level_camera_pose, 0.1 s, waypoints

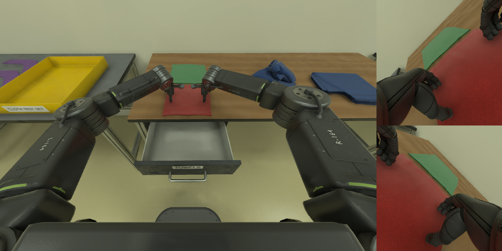R 85 449 556, 0 100 0, -1 0 100, 53, tips 13 6 105, 18 72 106, 3 72 105, -10 73 102, -23 75 92. L -93 449 556, -1 100 0, 0 0 -100, 53, tips 12 -7 105, 18 -72 106, 3 -72 105, -10 -72 102, -23 -74 91. Base. Head 0 52. Camera 1269, 0 79 62, 100 0 0
R521612389500600500499500600053t500500500i500500500m500500500r500500500l500500500 L477612389499600500500500400053t500500500i500500500m500500500r500500500l500500500 B500500500 E500500

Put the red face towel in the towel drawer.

R521614389500600500500500600052i500500499l500501500 L477614389500600500500500400053r500501500 E496499
